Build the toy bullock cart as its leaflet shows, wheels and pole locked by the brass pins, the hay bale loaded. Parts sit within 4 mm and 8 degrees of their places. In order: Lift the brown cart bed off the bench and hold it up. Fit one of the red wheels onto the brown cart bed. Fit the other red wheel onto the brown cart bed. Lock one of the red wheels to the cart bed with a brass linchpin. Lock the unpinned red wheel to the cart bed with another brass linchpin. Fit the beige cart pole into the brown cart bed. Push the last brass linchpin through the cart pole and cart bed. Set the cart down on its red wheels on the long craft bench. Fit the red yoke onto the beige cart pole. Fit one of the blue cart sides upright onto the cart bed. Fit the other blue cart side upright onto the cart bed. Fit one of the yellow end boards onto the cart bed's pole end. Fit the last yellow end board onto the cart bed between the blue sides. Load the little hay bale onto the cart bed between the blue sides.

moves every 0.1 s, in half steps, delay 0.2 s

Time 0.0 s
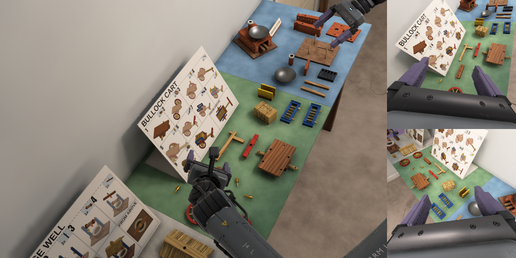C552 R583732518421555473460487591094e704678502 L481735400497554584590538479094e527674284

hold
B505502500
B516505500
B531510500
B543515500
B550517500
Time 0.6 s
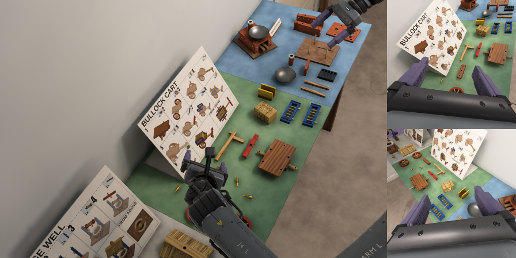C552 R579732519421556473460488591094e701678503 L477735400497554584590538479094e525674284

B549516500
B543514500
B531511500
B516506500
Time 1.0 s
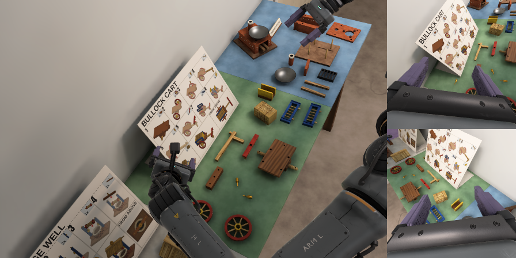C552 R557732524421555473460487591094e680678507 L454735405497554584590538479094e504674288

hold
hold
hold
hold
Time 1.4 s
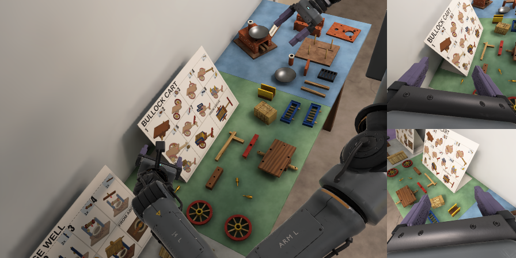C552 R550732525421556473460488591094e671678509 L448735406497554584590538479094e494674290

hold
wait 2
R498502498
R494504494
R491504487498498502500
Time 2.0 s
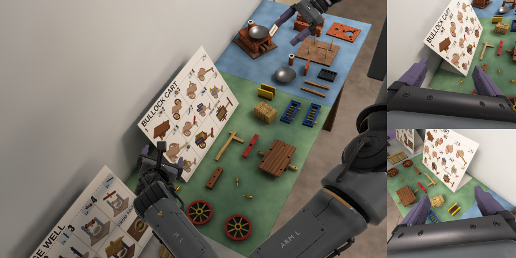C552 R551732525421555473460487591094e671678509 L448735406497554584590538479094e495674290

R489506481498496502500
R486508477498496502500e490510503
R482510473496496502500e488514503
R480512469496494502500
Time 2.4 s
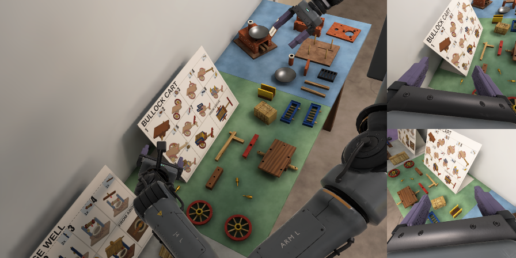C552 R549733523421555472459488590094e670678510 L448735406497554584590538479094e495674290

R478512464496494502500
R475512458496494502500
R473512452494492504500e479512507
R471512450494492504500e477510508
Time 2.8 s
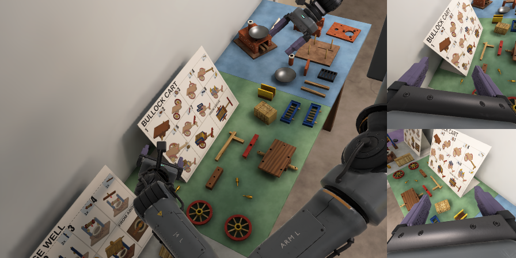C552 R544735516422553467456490589094e667681511 L448735406497554584590538479094e495674290

R472514446496490502500e475512508
R472514440496490502500e471512510
R472512438494488502500e471510510
R474512436494488502500e469508512
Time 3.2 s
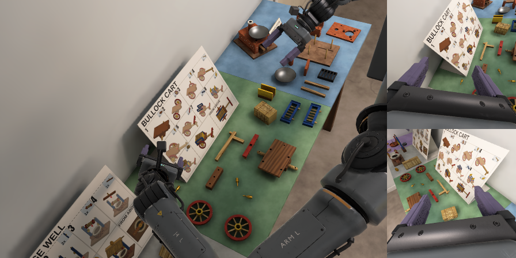C552 R538738505423550460450493586094e662684512 L448735406497554584590538479094e495674290

R474512434496488502500e469504512
R479512432498488502500e467504512
R483510433498486502500e465500514
R487512433496486500500e465498514
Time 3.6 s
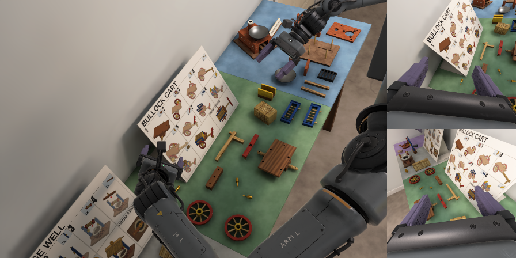C552 R532741490426547451443495582094e655686515 L448735406497554584590538479094e495674290

R490512435498486500500e465496514
R494514435500486498500e465494514
R498514440500486498500e465492514
R504514446500486498500e467488514
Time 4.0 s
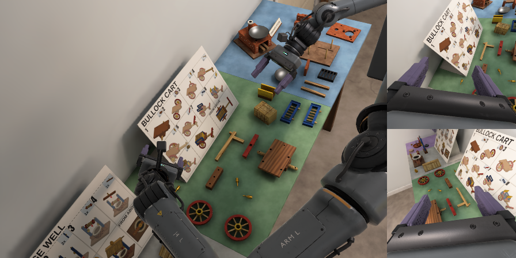C552 R529744475432546443434496575094e648686518 L448735406497554584590538479094e495673290

R507516450500488496500e467486514
R511518455502488496500e469484514
R515518459504488496500e469480514
R518518467504488494500e473476514
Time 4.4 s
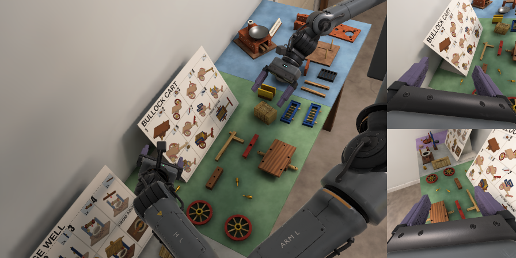C552 R529747463439547437427497568094e640683521 L448735406497554584590538479094e495673290

R522520475504490494500e475478512
R523520480504492494500e477478510
R525520484504492494500e479474511
R525518490506492494500e481476509
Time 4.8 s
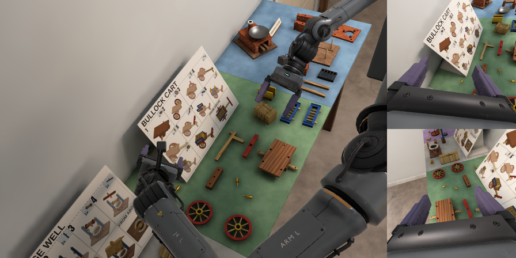C552 R533751456446551433421498562094e634679523 L448735406497554584590538479094e495674290

R524518496506494494500e483474509
R526518500506496494500e485476507
R524516502506496494500e489476507
R524516504504496494500e488480505
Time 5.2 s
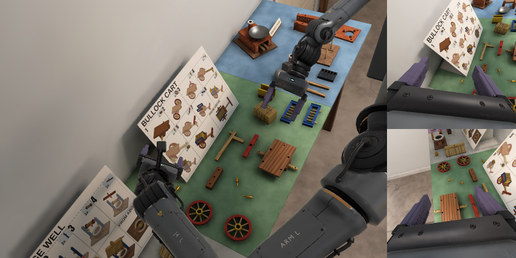C552 R538755453452556433418499557094e630673526 L448735406497554584590538479094e495674290

R522514505504496496500e490480505
R520512507504498496500e492478505
R518510507504498496500e494484504
R514508507504498496500e494488502
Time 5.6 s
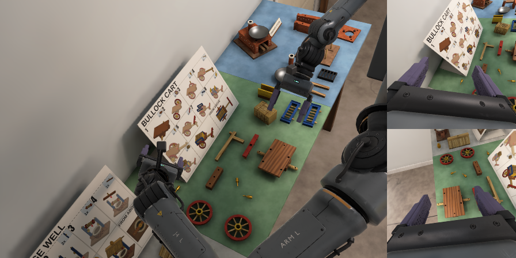C552 R543759454456561434417499555094e627668527 L448735406497554584590538479094e495674290

R512506507e498488502
R508504507502500498500e498490502
R508504505e498492502
Re498498500
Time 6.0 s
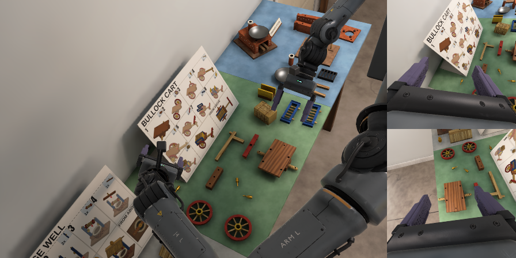C552 R547760455458563435416500554094e626665527 L448735406497554584590538479094e495673290

hold
hold
hold
hold
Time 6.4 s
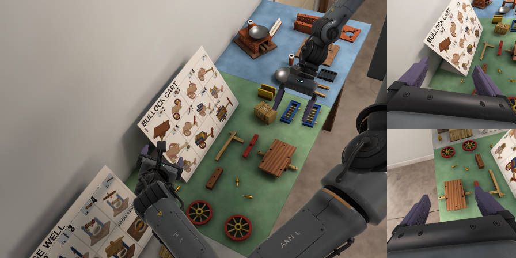C552 R547761456458564435416500554094e626664528 L448735406497554584590538479094e495673290

L502502500
L508506501498496500500
L516512501498494500500e500490494
L522516500498490498500e501486492
L528520496496486498500e503482488
L539522493496484496500e507480482
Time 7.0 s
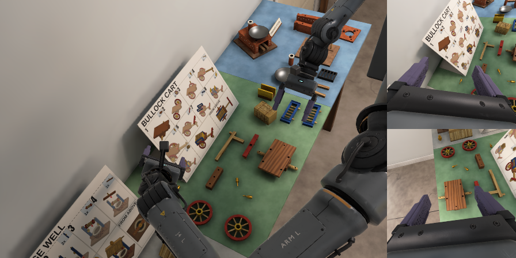C552 R548761456458564435416500554094e626664528 L450736407495555583591537480094e495673290

L545522489499480492500e509480481
L549522483501474488500e511480479
L554520478503472486500e511478479
L556516472505468484500e514478477
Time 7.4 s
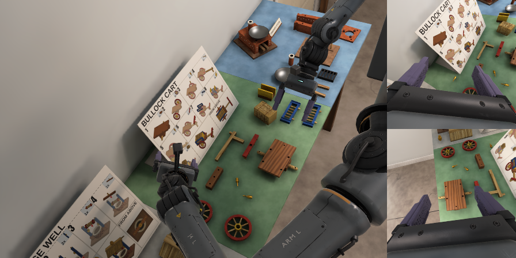C552 R547761456458564435416500554094e626664528 L458741405487557581594533491094e496669286

L556510468507466480500e518484477
L554506466507466478500e518484477
L548502465507466480500e515484481
L542500469507468480500e515490483
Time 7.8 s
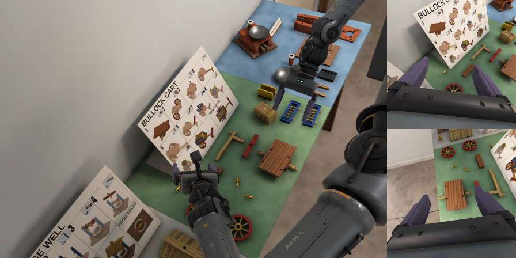C552 R548761456458564435416500554094e626664528 L470744399475557579596521516094e499664281

L536500472507472482500e513492485
L528498478507478484500e511494489
L517496483505484490500e509494491
L509500491502492494500
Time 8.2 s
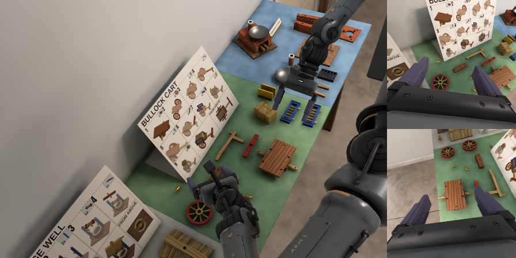C552 R548761456458564435416500554094e626665528 L480745392465557574592506539094e503662277

L502502498500498498500
hold
hold
hold
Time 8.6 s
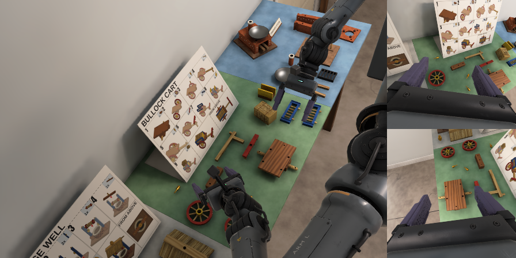C552 R547761456458564435416500554094e626664528 L482744390462557573588500547094e504661276

R500506500e500506500 L500504500e500504500
R500518500e500518500 L500518500e500518500
R500532500e500532500 L500534500e500532500
R500544500e496540500 L500544500e496540504
R500548500e496544500 L500548500e496542504
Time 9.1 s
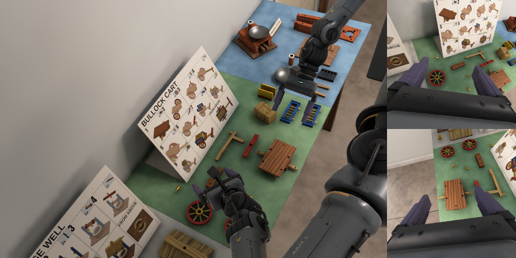C552 R547763456458564435416500554094e626666528 L482746390462557573589500546094e504663276

R500546500e498544500 L500544500e498544502
R500542500e500542500 L500542500e500542500
R500540500e502542500 L500540500e500542500
R500542500e502544500 L500542500e500544500
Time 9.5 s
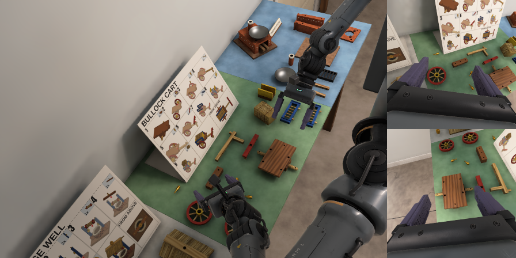C552 R548773456458564435416500554094e625676527 L482756390462557573589500546094e503672277

R500544500e500544500 L500542500e502544498
R500536500e504540500 L500538500e504542496
R500522500e506528500 L500522500e506530494
hold
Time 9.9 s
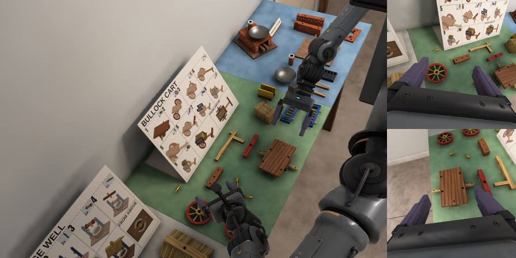C552 R548783456458564435416500554094e625685528 L482766390462557573589500546094e503682277

hold
hold
hold
hold
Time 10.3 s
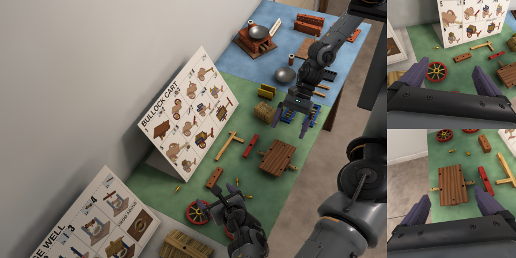C552 R547785456458564435416500554094e626689528 L482768390462557573589500546094e504685276

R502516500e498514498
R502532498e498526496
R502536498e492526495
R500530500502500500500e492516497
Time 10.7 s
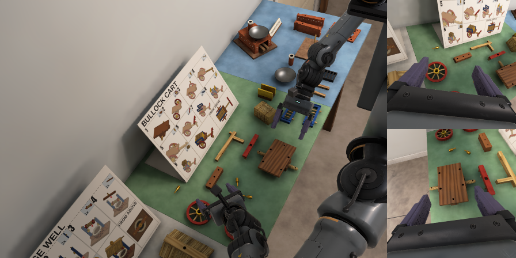C552 R548788456458564435416500554094e626690527 L482769390462557573589500546094e504685276

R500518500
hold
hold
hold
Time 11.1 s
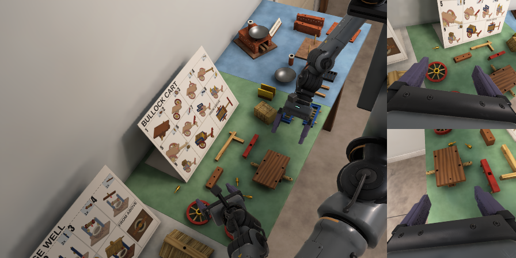C552 R548793456459564436416500554094e625694527 L482768390462557573589500546094e504686276

R491500485500498500500
R480500471500496500500
R473498460500496500500
R473498460500496500500
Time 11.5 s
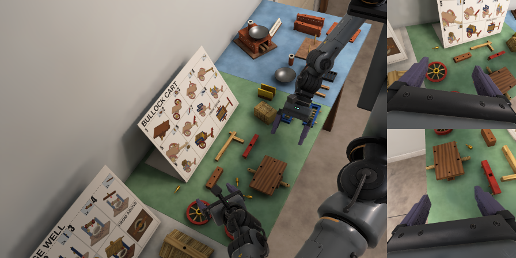C552 R547793454459565435415500553094e623695527 L482769390462557573589500546094e504686276

R478500464500496500500
R484500473500496500500
R491500485
hold
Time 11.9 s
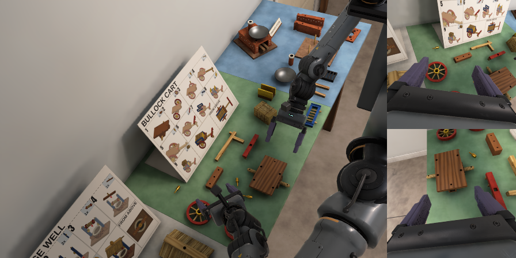C552 R541793446461565434414500551094e615697525 L482769390462557573589500546094e504686276

hold
hold
hold
R493500487
R486500477
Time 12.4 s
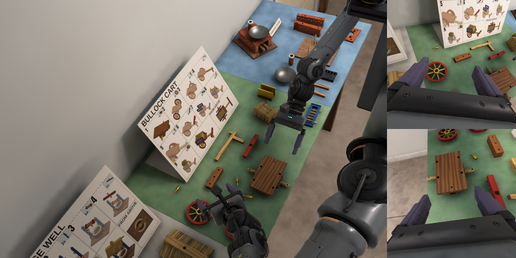C552 R540793444462564434413500550094e614698525 L482769390462557573589500546094e504686276

R484500473500498500500
R487500479
R493500487
hold
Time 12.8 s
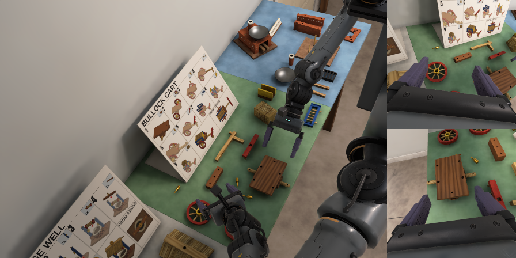C552 R538793440462564434413500549094e610699524 L482769390462557573589500546094e504686276

hold
hold
R496518494
R493534485
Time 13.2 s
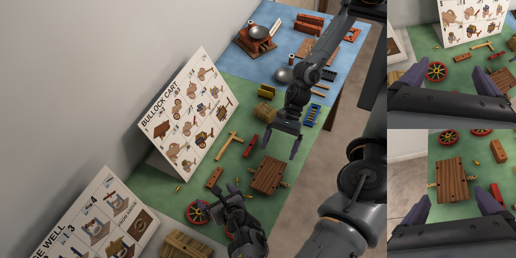C552 R537793439462565434413500549094e609700524 L482769390462557573589500546094e504686276

R491536481
R491530487
R495526492e479514489
R497522492
